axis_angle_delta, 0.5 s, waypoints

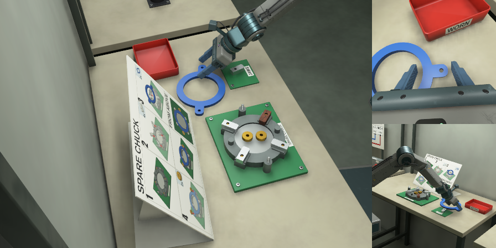R 706 -261 27, 68 -10 -73, -15 -99 0, 70. Base. Camera 781 741 938, 0 -64 -77, -100 8 -6

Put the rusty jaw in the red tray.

position: -3.0 5.0 7.5; rotation: 0.12 0.52 -0.84 13.3; gripper: 6.3
base: 0.0 0.0 0.0
